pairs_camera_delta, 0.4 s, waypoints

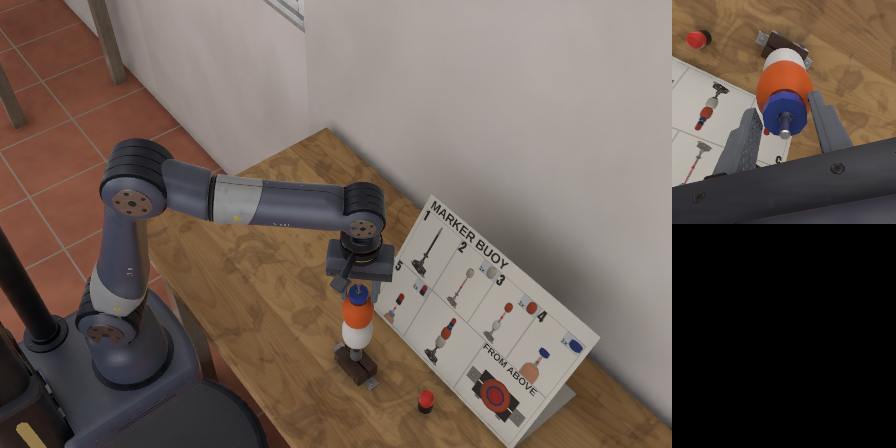R 41 123 1250, 0 65 76, -99 -9 8, 44. Base. Camera 1302, 0 -64 -77

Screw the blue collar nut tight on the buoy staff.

position x=+0 y=+0 z=+0 rotation rx=+0.0 ry=-31.1 rz=-37.0 | base forward=+0 left=+0 turn_left=+0.0
